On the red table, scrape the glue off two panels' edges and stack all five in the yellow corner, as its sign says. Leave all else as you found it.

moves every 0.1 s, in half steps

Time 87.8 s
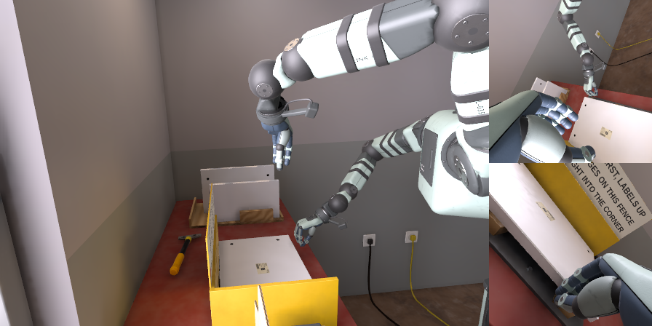C513 R550635495474597498404474491000t513534605i518542605m504540605r489542602e632557537 L519536407496600501469500405036t513485604i518436606m503436605r489436603e569477340

R492498599e526476514
R493498603e523482511
R492498597
R471498582i499497500
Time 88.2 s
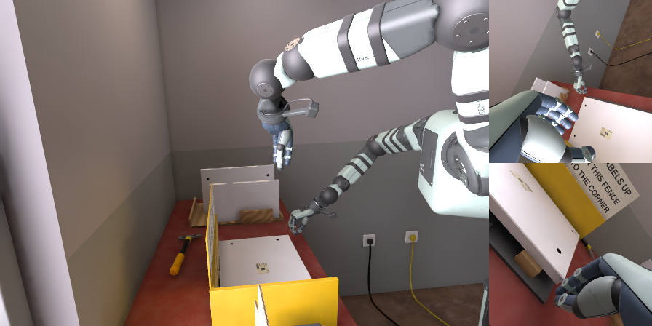C513 R548635517474597498404474491000t513534605i518542605m504540605r489542602e637553540 L520536407495600501469500405036t513485604i518436606m503436605r489436603e569477340

R449500558
R424500526
R407500499
R401502486e413526460
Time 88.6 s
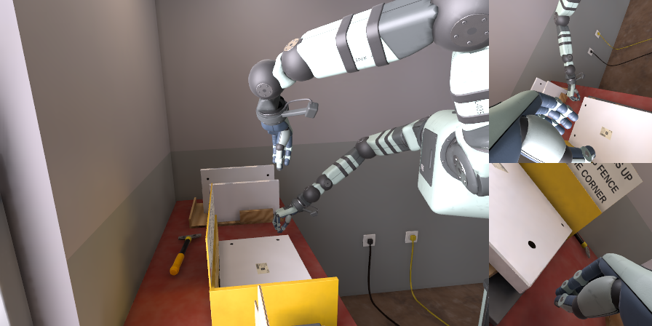C513 R530636522474597498404474490000t512534605i518542605m504540605r489542602e625554536 L519536407496600501469499405036t513485604i518436606m503436605r489436603e569477340

R403500486500500500500e416524453
R420500487e424518453
R442498490e444512461
R470498495
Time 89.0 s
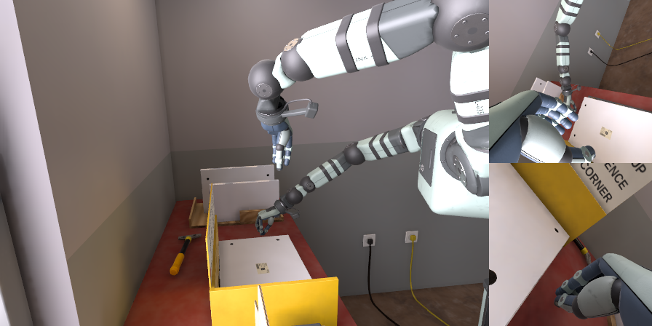C513 R514636519474597497404474490000t512534605i518542605m504540605r489542602e610558527 L519536407496600501469500405036t513485604i518436606m503436605r489436603e569477340

hold
R502498501
hold
R503500495
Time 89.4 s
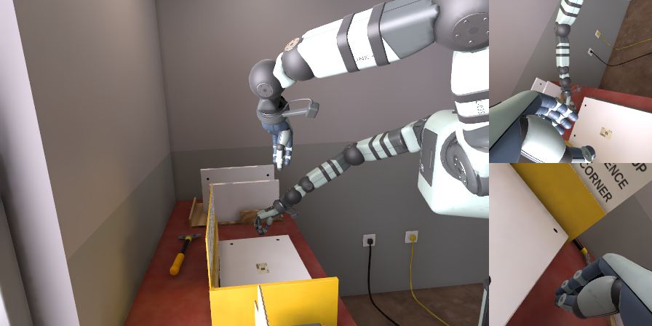C513 R513636520474597498404474490000t512534605i518542605m504540605r489542602e609558526 L519536407496600501469500405036t513485604i518436606m503436605r489436603e569477340

R501500481
R501500465
R502498458
R501498456
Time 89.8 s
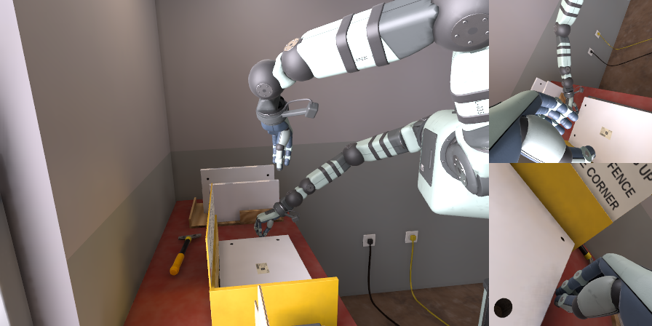C513 R513636512474597498404474491000t512534605i518542605m504540605r489542602e609558526 L519536407496600501469500405036t513485604i518436606m503436605r489436603e569477340

R498500459
R493500458
R488500462i500499499
R482498461
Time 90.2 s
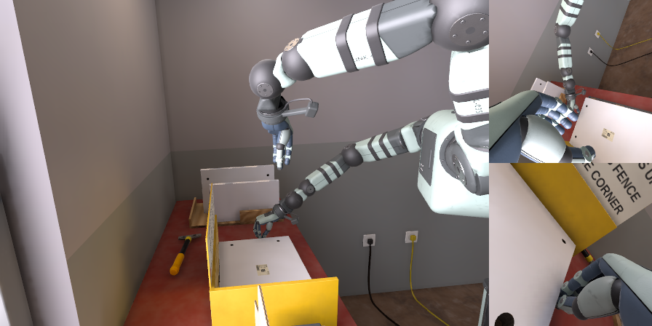C513 R511637510474597499404474492000t511532605i517538604m504540605r489542602e607558524 L520536408496600501468499405036t513485604i518436606m503436605r489436603e569477340

R484498461
R491496465t501505498i501502501
R496494483i501503501
R496492499
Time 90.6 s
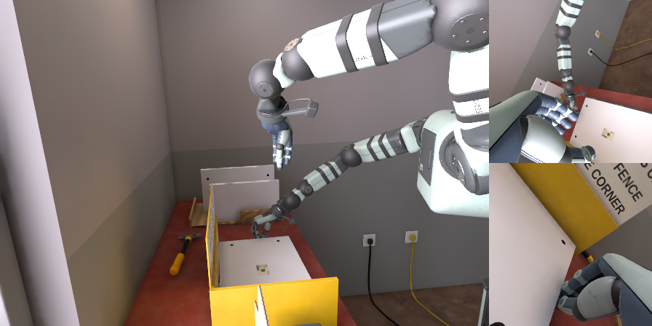C513 R510637510474597498404474491000t511532604i517539604m504540605r489542602e605558523 L519536407496600501469499405036t513485604i518436606m503436605r489436603e569477340

R498488509
R502484514e503500503
R503488512
hold
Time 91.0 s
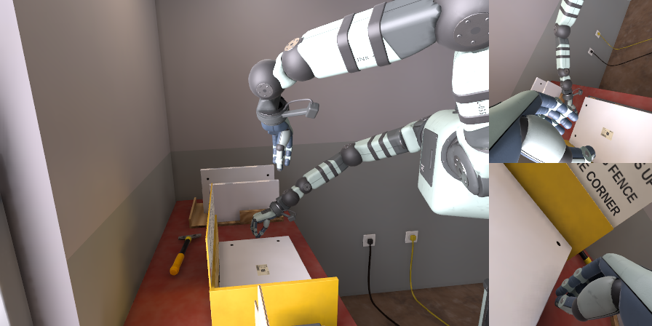C513 R509635511474597498404474490000t512533604i518542605m504541605r489542602e606558524 L519536406496600501469500405036t513485604i518436606m503436605r489436603e569477339

R503500503
hold
R503496497t501504499
R515478486
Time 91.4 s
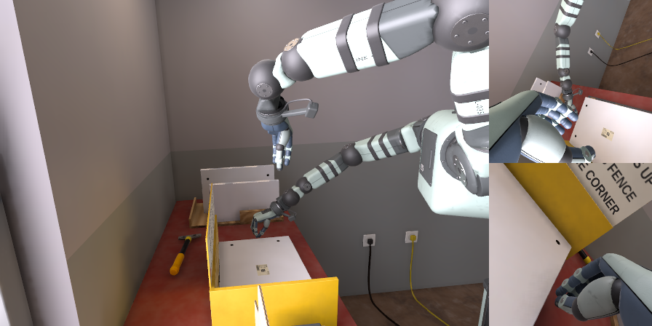C513 R510634511474597498404474490000t512534604i518542605m504541605r489542602e606558524 L519536407496600501469500405036t513485604i518436606m503436605r489436603e569477340

R529464470i500498500
R546472445
R557490424
R560498412t501504499i499497499e521510509
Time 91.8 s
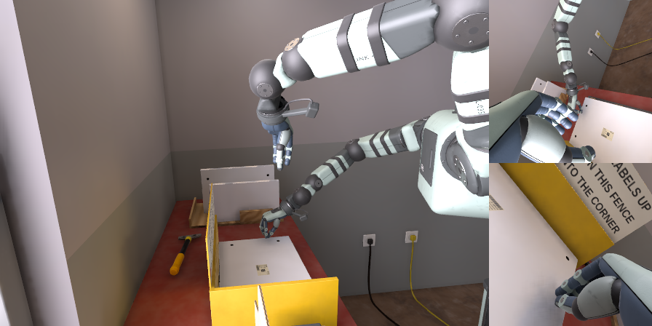C513 R520630498474597498404474491000t512534604i518541605m504541605r489542602e612555529 L520536407496600501469500405036t513485604i518436606m503436605r489436603e569477340

R562502410e517518504
R560502412e512518499
R560500412e505518495
R560500412e499520490
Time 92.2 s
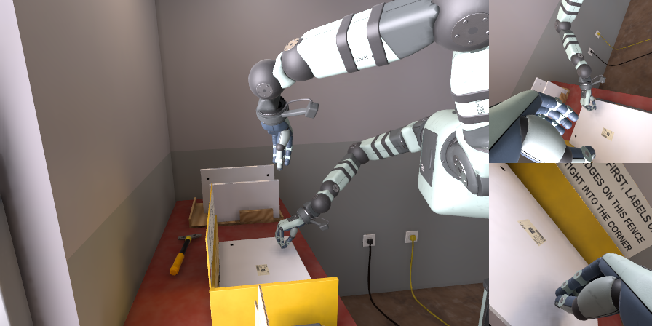C513 R533630479474597498404474491000t512534604i518541605m504541605r489542602e615558530 L519536407496600501469500405036t513485604i518436606m503436605r489436603e569477340

R562502410e494526485
R560500410e491528480
R560500412e487532474
R560500410
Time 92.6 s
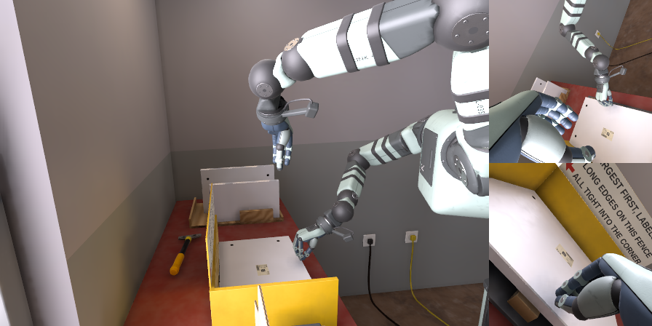C513 R546630459474597498404474491000t512534604i518541605m504541605r489542602e613564526 L519536407496600501469500405036t513485604i518436606m503436605r489436603e569477340

R560502410500500502500
R556504413
R548510422
R522524443
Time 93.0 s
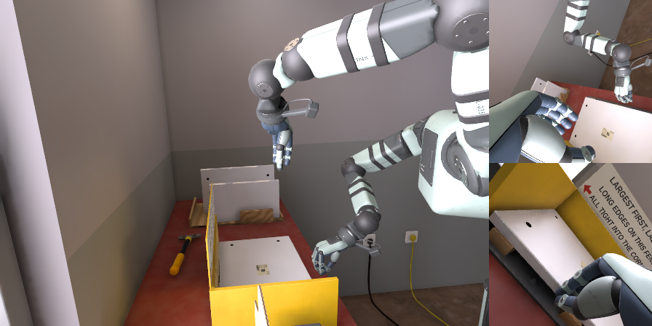C513 R556632441474597498404474490000t512534604i518541605m504541605r489542602e603570514 L519536406496600501469500405036t513485604i518436606m503436605r489436603e569477340

R497534464e494532460
R479524481
R467510494
R464502497
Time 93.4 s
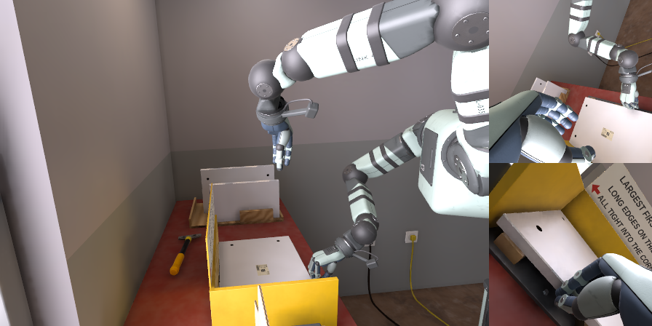C513 R551636437474596498404474490000t512533604i518541605m504537603r489542602e603575508 L519536407496600501469500405036t513485604i518436606m503436605r489436603e569477340

R467500500
R476502502500500498500
hold
Ri500500499
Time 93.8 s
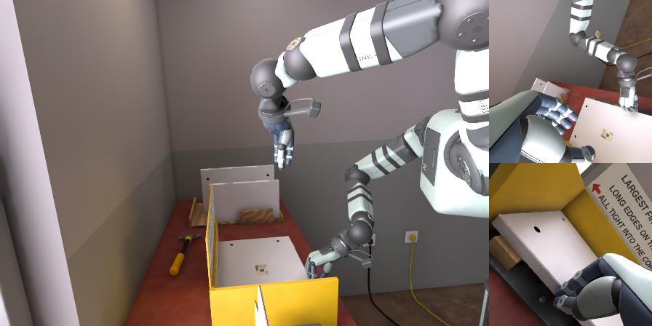C513 R549636437475597498404474490000t512532605i517539604m504535602r490539600e604576508 L520536407495600501469500405036t513485604i518436606m503436605r489436603e569477340

hold
R493502506i500501500
R515500509t500506498m499506503
R536494520e500486516
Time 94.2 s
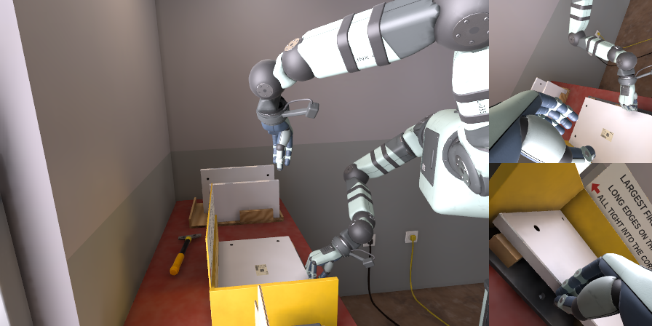C513 R550636438474597498404474490000t512533604i518541605m503539604r489542602e604575509 L519537406496600501469500405036t513485604i518436606m503436605r489436603e569477340

R526478545e517478543
R502462572e538470567
R479470588e551468570
R464488592e547470556
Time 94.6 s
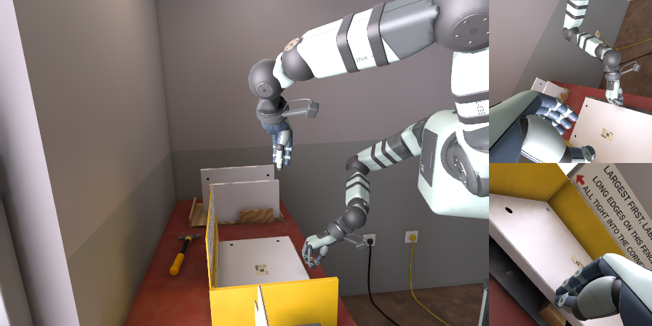C513 R549630453474597498404474490000t512534604i518542605m503540604r489542602e610569520 L519536407496600501469500405036t513485604i518436606m503436605r489436603e569477340

R454498594e536468544
R452500593e523468535
R451498591e515468527
R451498591e509472520
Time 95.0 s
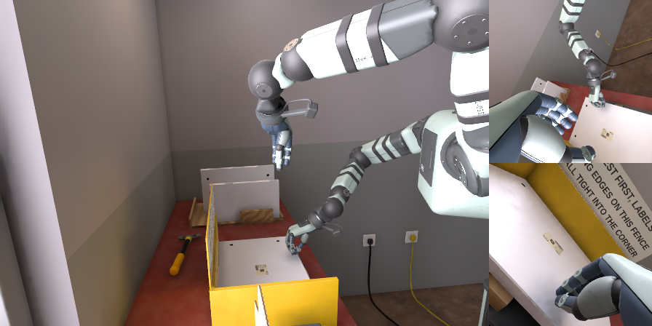C513 R538631474474597498404474491000t512534604i518542605m503540605r489542602e616562529 L519536407496600501469500405036t513485604i518436606m503436605r489436603e569477340

R453498590e506476515
R453498590
R453498590
R453498590
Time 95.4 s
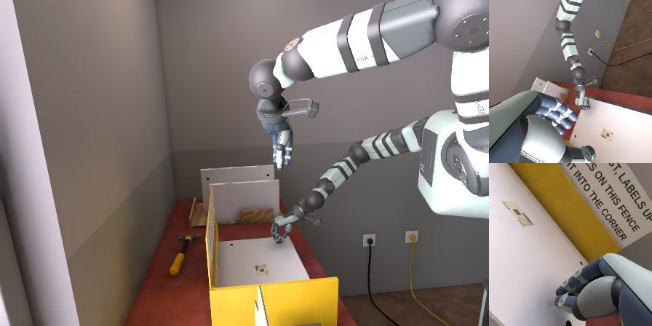C513 R527631494474597498404474491000t512534604i518542605m503540605r489542602e617557531 L519536407496600501469500405036t513485604i518436606m503436605r489436603e569477340

R451498591
R452500587
R455512575e477510481
R461524556
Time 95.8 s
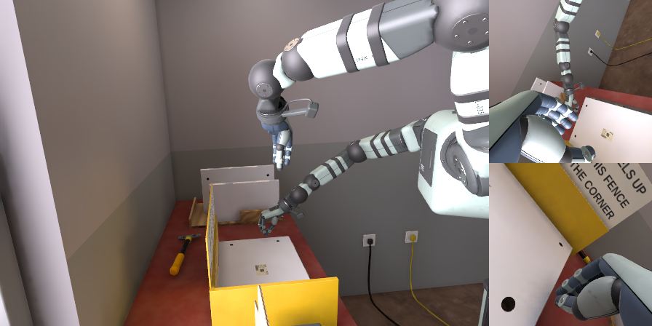C513 R516633512474597497404474491000t512534604i518542605m503540605r489542602e613556530 L519536407496600501469500405036t513485604i518436606m503436605r489436603e569477340

R475526517
R487518481
R491508465
R491502465
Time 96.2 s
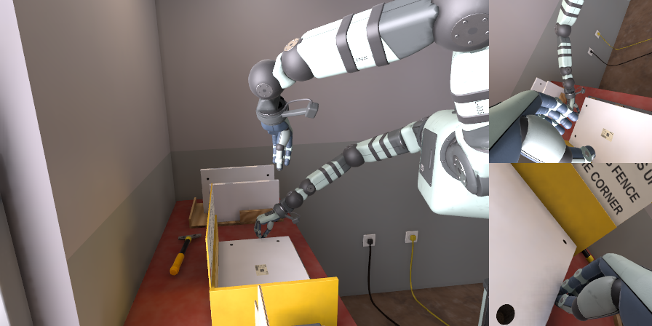C513 R513636510474597498404474491000t512534604i517541605m503540605r489542602e609559525 L519536407496600501469500405036t513485604i518436606m503436605r489436603e569477340

R487500466
R483498465
R485498467t501504499i501501500
R490496469
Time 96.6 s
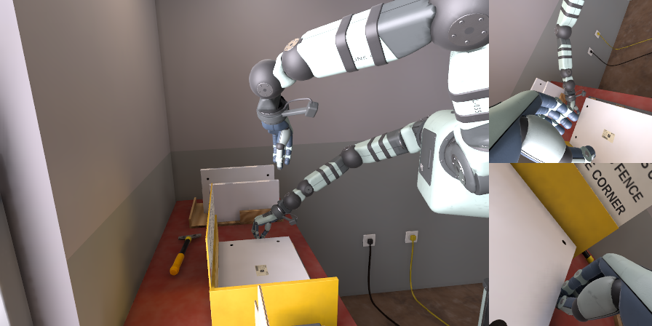C513 R510637509474597499404474492000t511532604i517538603m503540605r489542602e606559523 L520536408496600501468499405036t513485604i518436606m503436605r489436603e569477340

R497494486
R497492503
R499486513t501504499i501503501
R503484518
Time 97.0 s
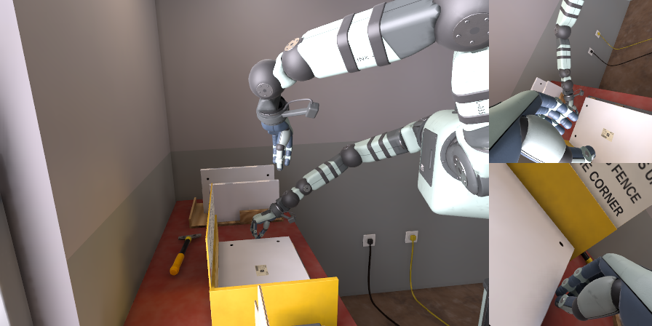C513 R509635510474597498404474490000t511534604i518542605m503541605r489542602e605559523 L519536406496600501469500405036t513485604i518436606m503436605r489436603e569477340

R504490516t501503499i500499500
hold
hold
hold
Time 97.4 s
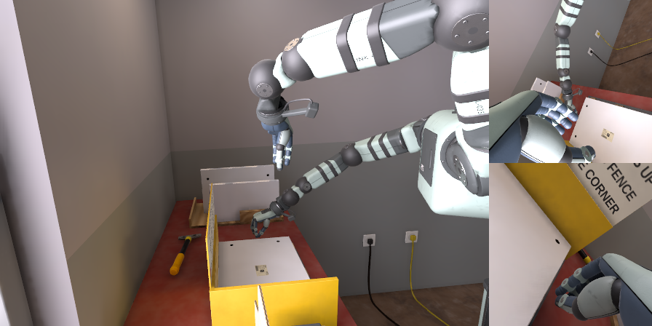C513 R509635512474597498404474490000t512534604i518542605m503541605r489542602e606558524 L519536407496600501469500405036t513485604i518436606m503436605r489436603e569477340

Rt501503499
Ri499498499
R505480503
R511450510
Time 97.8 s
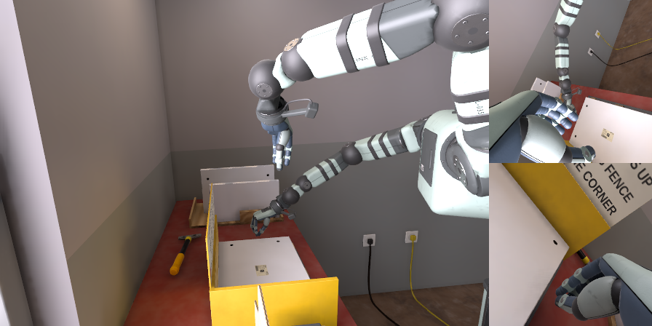C513 R510632512474597498404474491000t512534604i518542605m503541605r489542602e606557525 L519536407496600501469500405036t513485604i518436606m503436605r489436603e569477340

R517422508500494498500t501501500i500501500m500502500r500502500e523458533 L514504515t500504500i500497500m500496500r500496500
R521404501501482496500t501491501i501511502m500509501r500508501e523446533 L528512538t500505500i500495500m500495500r500495500
R521396495504472493500t501479501i502523501m499524502r499523501e513436526 L542520557498502500500
R520396491504466491500t500477500i500523500m500525500r500525500 L549524570496504501500
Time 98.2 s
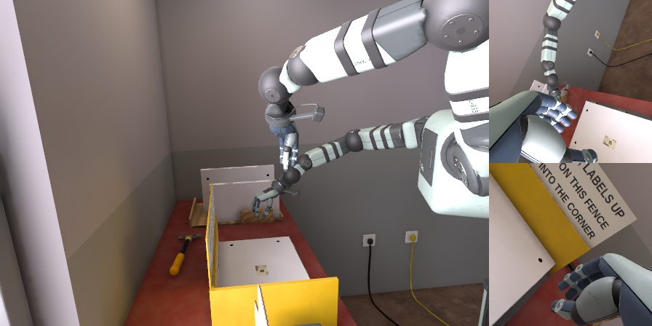C513 R514611512478598496406478476022t513522605i519557606m502556607r489557603e611545532 L525540416495600500468499405045t512490604i518432606m503431605r489432603e568476342

R521406486503466489500i499517499m501517499 L550526576e478500537
R523416484505464488500m501508499r501508499 L550526576499502502500
R521430484505464488500 L549526572
R521440484506464490500 L552526573500502500500
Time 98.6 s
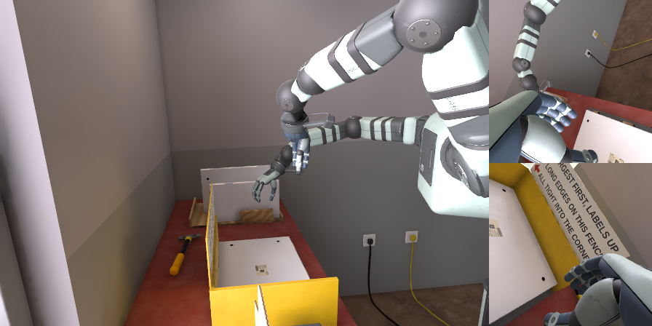C513 R518594509488599495414487451046t512510604i518569605m503568605r490569602e611532533 L536545433495600499466497406046t512490604i518431606m503431605r489431603e565475351

R521456484508464490500 L552526575500504500500
R520468482508464492500 L552526575498504500500
R521474484508466492500 L552528575
R523474484508466492500 L552526575500502500500
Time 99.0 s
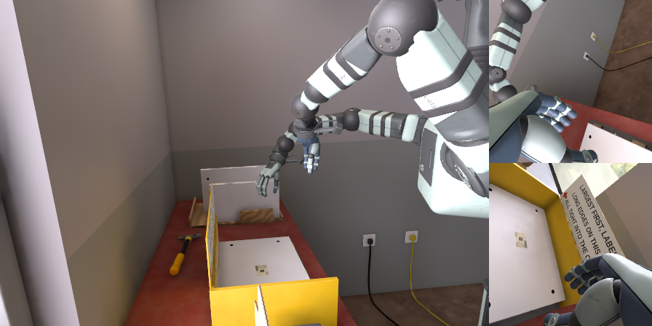C513 R522588507495600498430496429046t512510604i518569605m503568605r490569602e607524531 L547551451495600497464496407046t512490604i518431606m503431605r489431603e562474365

R522470482509464494500 L550526574499502502500
R522464480509464494500 L549526572499504502500
R522456482511466493500e474464472 L551526572
R522452482511466495500 L549524572500502500500
